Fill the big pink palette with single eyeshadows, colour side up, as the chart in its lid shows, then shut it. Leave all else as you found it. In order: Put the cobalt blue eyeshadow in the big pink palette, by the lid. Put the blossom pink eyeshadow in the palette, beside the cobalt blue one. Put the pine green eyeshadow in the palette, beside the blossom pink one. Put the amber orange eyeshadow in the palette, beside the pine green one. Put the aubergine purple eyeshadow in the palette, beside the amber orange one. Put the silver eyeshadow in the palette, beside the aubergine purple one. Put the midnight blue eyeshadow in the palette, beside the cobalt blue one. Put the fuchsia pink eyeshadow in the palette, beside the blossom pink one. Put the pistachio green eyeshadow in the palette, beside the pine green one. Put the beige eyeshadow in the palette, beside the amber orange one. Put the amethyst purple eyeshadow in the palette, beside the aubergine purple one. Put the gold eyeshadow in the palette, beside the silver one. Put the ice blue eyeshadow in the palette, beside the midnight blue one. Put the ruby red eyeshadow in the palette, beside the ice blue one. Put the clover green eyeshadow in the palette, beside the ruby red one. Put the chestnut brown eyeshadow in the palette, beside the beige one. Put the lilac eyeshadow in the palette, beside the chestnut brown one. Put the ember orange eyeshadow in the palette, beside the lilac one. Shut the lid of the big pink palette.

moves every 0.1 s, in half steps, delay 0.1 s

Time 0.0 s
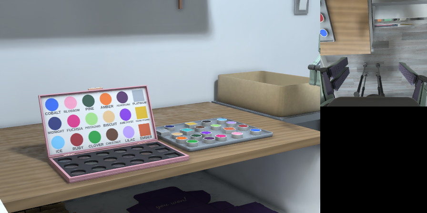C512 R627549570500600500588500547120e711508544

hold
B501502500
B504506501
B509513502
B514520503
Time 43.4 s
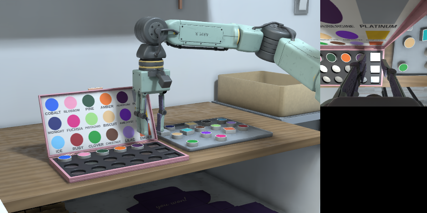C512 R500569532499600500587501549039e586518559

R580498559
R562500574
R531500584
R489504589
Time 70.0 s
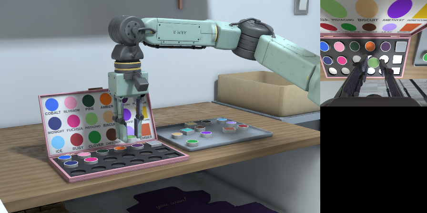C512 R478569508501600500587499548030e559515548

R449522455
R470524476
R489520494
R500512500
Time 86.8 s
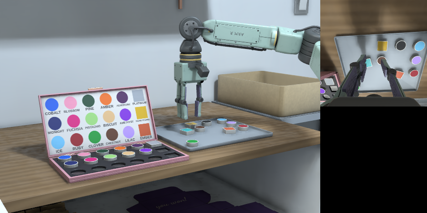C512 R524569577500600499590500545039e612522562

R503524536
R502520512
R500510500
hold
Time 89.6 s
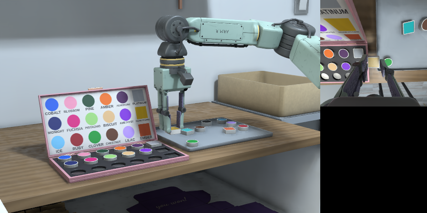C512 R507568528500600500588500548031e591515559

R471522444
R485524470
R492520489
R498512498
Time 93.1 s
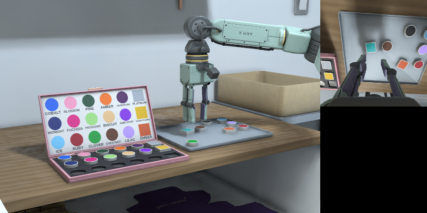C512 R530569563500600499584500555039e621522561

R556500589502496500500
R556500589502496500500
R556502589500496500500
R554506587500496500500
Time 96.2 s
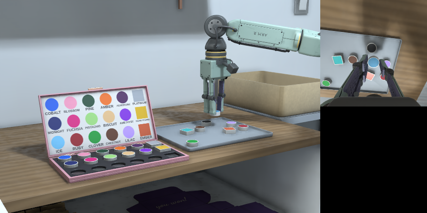C512 R541568580501600500581499559030e626523559

R445500405498502502500
R446500407498504500500
R444500407
R442500410500502500500
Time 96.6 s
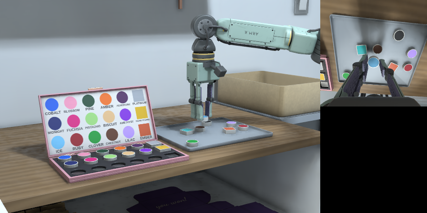C512 R528568558501600500582499557030e616520561

R440502412500504502500
R436500411
R433500417498502500500
R429500418498502500500
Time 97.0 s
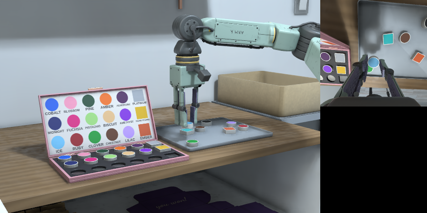C512 R516568541500600501583499556030e601517561

R425500420
R426500422500502500500
R424500422500504500500
R424500424
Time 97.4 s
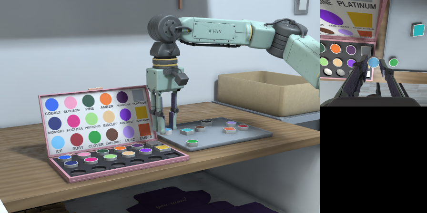C512 R501568525501600501584499554030e581515557

R422500423498502502500
R422500423498502502500
R424500424500504502500
R424500422
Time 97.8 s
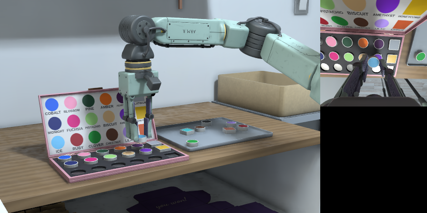C512 R484568509501600500585499552030e562514549

R424500424500502502500
R424500422500502502500
R424502424500502502500
R426506426500504502500
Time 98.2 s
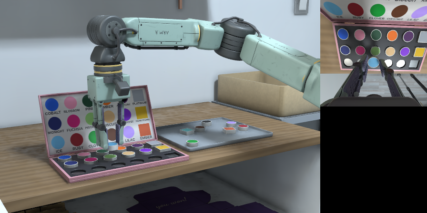C512 R469568492501600500586499551030e544515536

R436514437
R450522451
R472524474
R489520494
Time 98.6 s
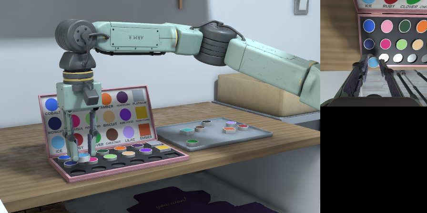C512 R456571480501600501587499549030e534517525

R498512500
R500506500498502500500
hold
hold
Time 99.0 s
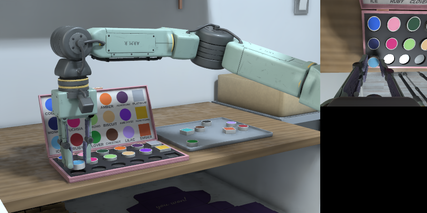C512 R456573480500600500587500548030e533518526

R500506500
R500514500
R500520502
R500516502
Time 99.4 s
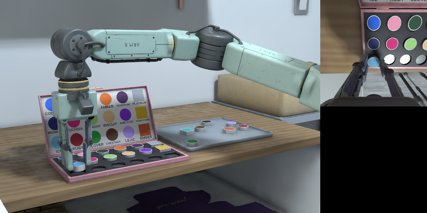C512 R456575480500600500587500548030e533520526

hold
R500502500
hold
hold
R500500500500500500505
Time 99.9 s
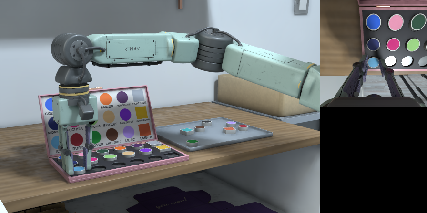C512 R456577480500600500588500548030e533520526

hold
hold
hold
hold
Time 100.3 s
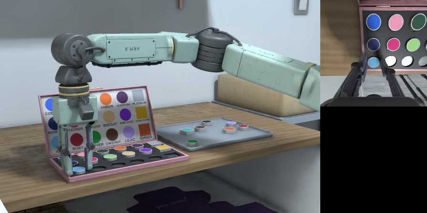C512 R456577480500600500588500548035e533520526

hold
R500484500
R507468505
R526460522500510500500
R549464543500520500504
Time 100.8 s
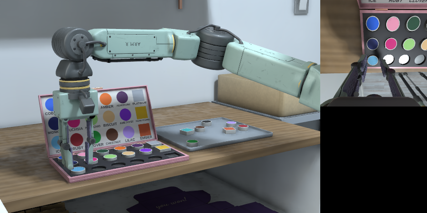C512 R458572482500600500589500546035e536517528

R570476560500526500500e570470562
R579488569500528500500e581472567
R582496573500528498500
R584500576500528498500
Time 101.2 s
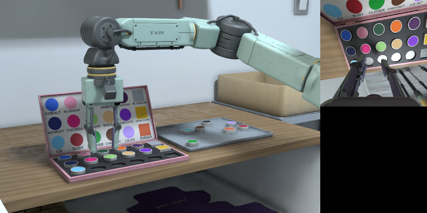C512 R473568495499600500596500528039e551512541

R586500574500526498500
R586502574500526498500e590516557
R584500574500526498500e591524553
R584502574500526498500e594518545
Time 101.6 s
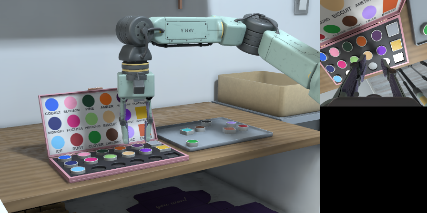C512 R491569511499600500600501510039e571514553

R584500574500526498500
R584500572500526498500
R584500574500528498500
R584500574500528500500
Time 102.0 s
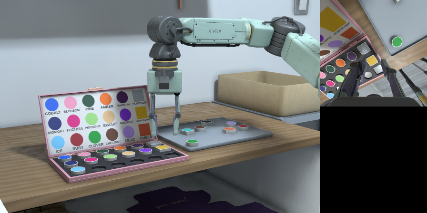C512 R509568526500600500600500491039e593514559

R582500575500526500500
R584500574500526498500
R584500572500526498500
R584502574500528498500
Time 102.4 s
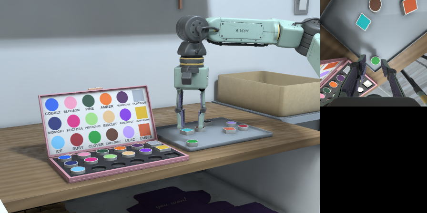C512 R526568542499600500596501471039e615516560

R582500573502526498500
R584500574502526498500
R584500574500526500500
R582500573500526500500e578494468
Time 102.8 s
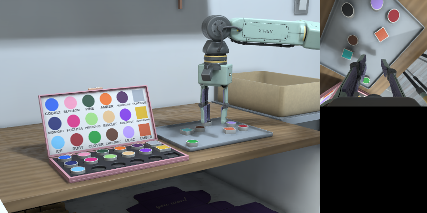C512 R544568557499600500589500454039e634518556

R582502573500526498500e572488465
R579506569500526498500e562496468
R570514562500528500500
R554522547502526500500
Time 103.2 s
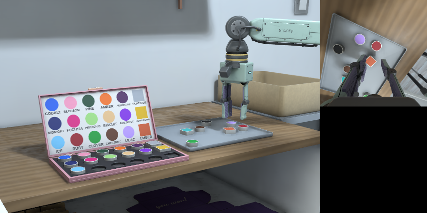C512 R560570571499600499578500437039e647517549

R530524528502516498500
R509520509
R500512500
hold
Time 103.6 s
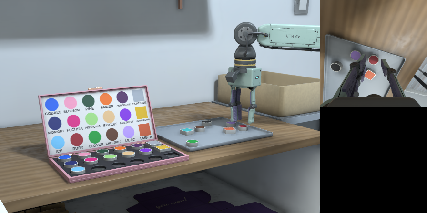C512 R564574575500600500573500432039e650519548

R500500500
hold
R500502500
R500512500
R498522500
R498522500
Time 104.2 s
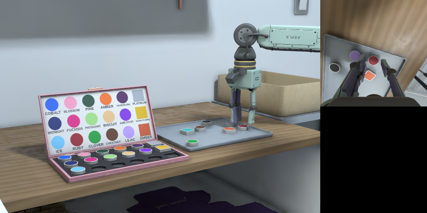C512 R564576575500600500573500432039e650520548

R500512500500500500488
hold
hold
hold
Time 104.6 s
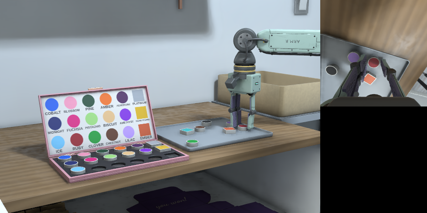C512 R564578575500600500573500432032e650521549

hold
hold
hold
R500482500
R495466495500498500500
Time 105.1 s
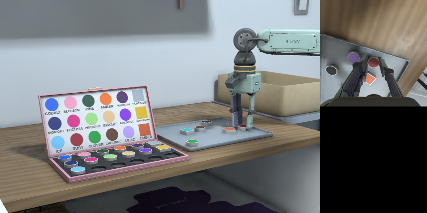C512 R564578575500600500573500432030e650520548

R476458477500488500500
R453460458500478500500
R435472441500472500500
R423484431500472500500
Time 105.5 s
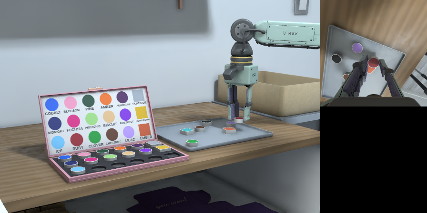C512 R557569569500600500580500440030e644516551

R418496423498472500500
R418500425498472500500
R418500425500470502500
R418500423500470502500
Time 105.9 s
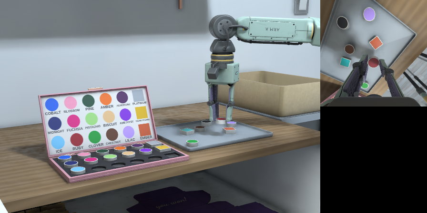C512 R540568554501600500591500458030e628514556

R418500423498472500500
R418500425498472500500
R416500426500472502500
R416500426500472502500
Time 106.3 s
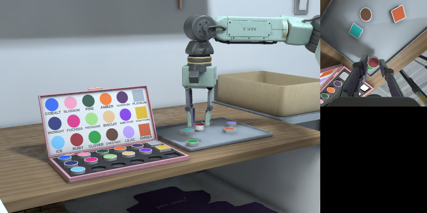C512 R523568538501600500598499478030e608513559

R418500425500472500500
R418500425498470500500
R420500425500470502500
R420500425500472502500
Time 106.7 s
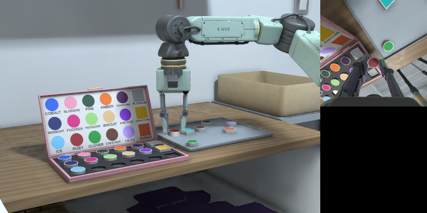C512 R506568522501600500600499499030e585512557

R420500425500472502500
R418500425498472502500
R418500427498472502500
R418500427500472502500
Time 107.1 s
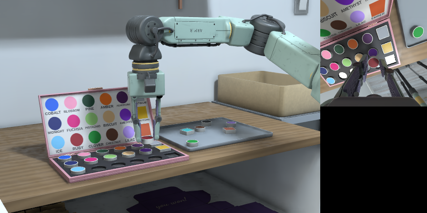C512 R489568506500600500598500520030e564513550

R418502425500472502500
R420506427500472502500
R430514438500470502500
R446522453500472502500
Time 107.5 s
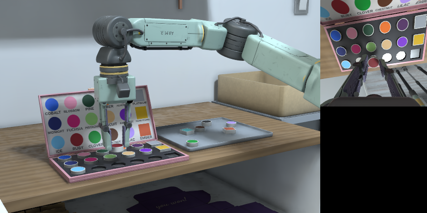C512 R472569491500600500592500539030e546516538

R470524474500482502500
R489520492
R500512500498500500500
hold
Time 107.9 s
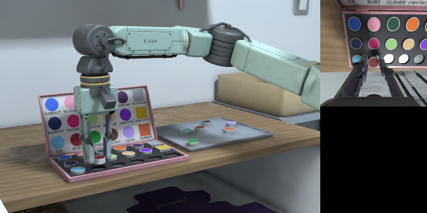C512 R466574486500600500587500549030e542518535

hold
hold
R500508500
R498516500
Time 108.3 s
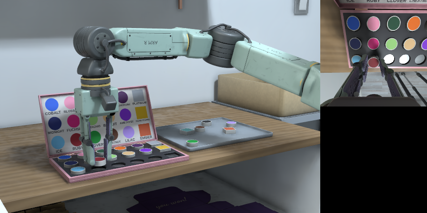C512 R467575486500600500587500549030e542519536

R498520500
R500514500
R502508500
R500504502
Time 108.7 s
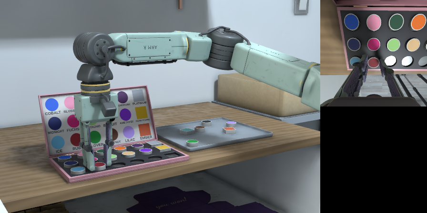C512 R466577486500600500587500549030e542520536

hold
hold
R500500500500500500510
R500500500500500500505
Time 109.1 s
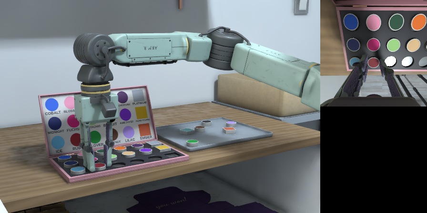C512 R466577486500600500587500549030e542520536

hold
hold
hold
hold
R500484500
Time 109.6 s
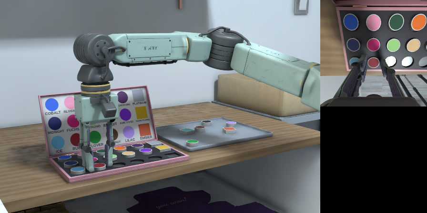C512 R466577486500600500587500549035e542520536

R505468505
R526460522
R549462543
R569474558
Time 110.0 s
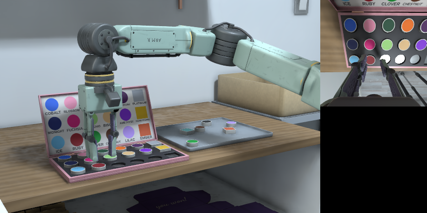C512 R472570490500600500587500549035e547517540

R579488567
R584498572
R584500574
R586500574
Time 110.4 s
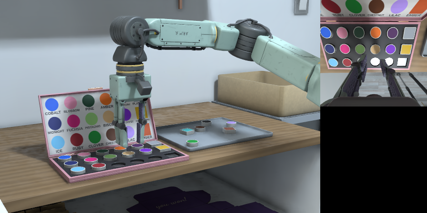C512 R488569505499600500587501549035e566516552

R586500574
R586500572e602502533
R586502574e605502527
R584502572
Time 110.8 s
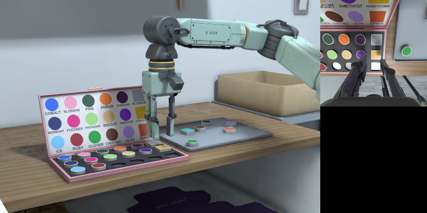C512 R506568520499600500587501549035e588517559

R581506571
R570514560
R554522547
R530526528
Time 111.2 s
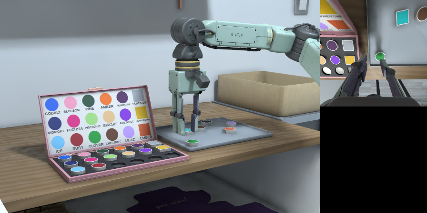C512 R521571533499600499587501549035e606520562

R512522510
hold
hold
R498500500
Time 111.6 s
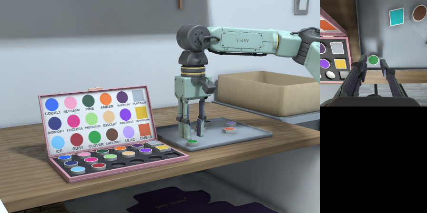C512 R522574534500600500587500549035e608522562

hold
R500502500
R500512500
R500524500
R500522500
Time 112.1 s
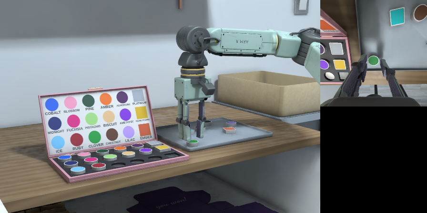C512 R522577534500600500587500549035e608523562

R500510500500500500492
hold
hold
hold
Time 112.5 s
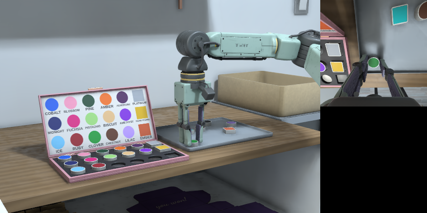C512 R522578534500600500587500549030e608524562

hold
hold
R500482498
R495466495
R476456477
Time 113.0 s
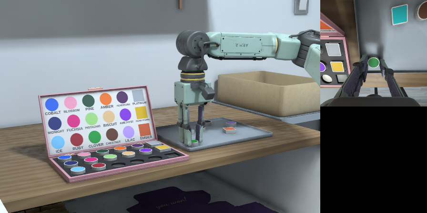C512 R522576534500600500587500549030e608522562

R453458458
R434472439
R423486429
R420496423
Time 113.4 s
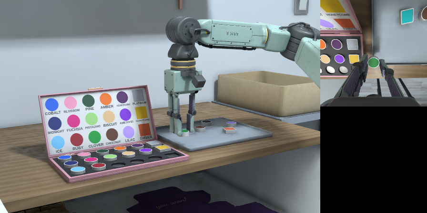C512 R512568524500600500587500549030e591517560

R418500423
R417500421
R420500423
R420502425
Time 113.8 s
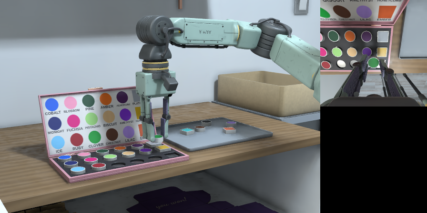C512 R495568508501600500587499549030e569515553

R420506425
R432514437
R446522451
R470524474500500502500
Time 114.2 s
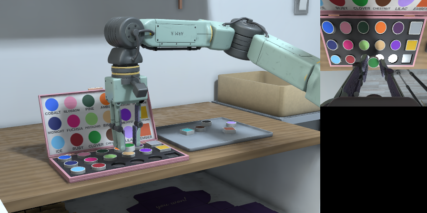C512 R479570494501600500587499549030e553516544

R488522490
R500512500
hold
hold
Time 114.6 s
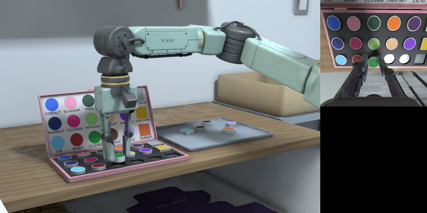C512 R477574492500600500587500549030e551517543

R500500500
R500502500
R500508500
R500516500
R500518500
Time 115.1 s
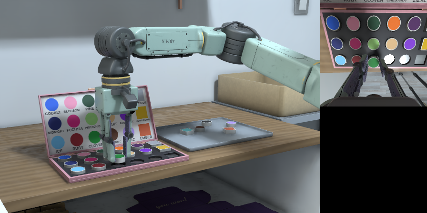C512 R477575492500600500587500549030e551518543

R500516500
hold
hold
hold
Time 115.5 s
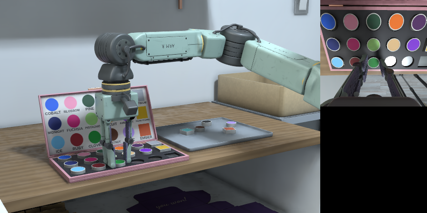C512 R477577492500600500587500549030e551519543

R500500500500500500510
R500500500500500500505
hold
hold
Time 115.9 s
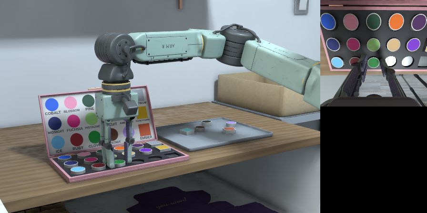C512 R477577492500600500587500549036e551519544

hold
hold
R500484502
R503468508500498500500
R518458528500488500500
